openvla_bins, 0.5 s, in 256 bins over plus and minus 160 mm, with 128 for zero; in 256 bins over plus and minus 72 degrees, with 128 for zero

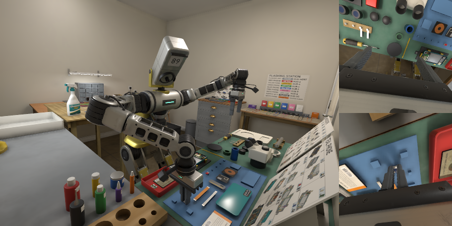R 56 302 560, 3 95 30, -68 -20 71, 9. L 380 -8 918, -6 97 22, -65 13 -75, 110. Base. Camera 430, 6 -97 -22

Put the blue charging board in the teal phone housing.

128 123 127 128 128 128 19 128 128 128 128 128 128 255 128 128 128
